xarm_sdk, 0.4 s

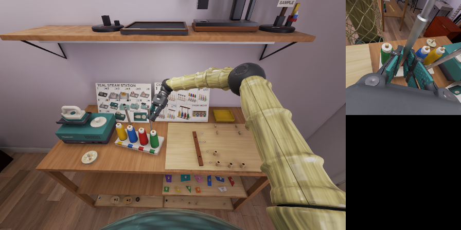R 722 175 199, -74 39 -54, 47 88 0, 12. Base. Camera 134 5 743, 75 5 -66, 6 -100 0
arm.set_servo_cartesian([722.3, 174.6, 199.4, 179.8, -57.0, 152.3])
arm.set_gripper_position(95)
base.move(0.0, 0.0, 0.0)

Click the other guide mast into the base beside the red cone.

arm.set_servo_cartesian([722.1, 174.3, 188.8, 180.0, -57.2, 152.1])
arm.set_gripper_position(0)
base.move(0.0, 0.1, 0.0)
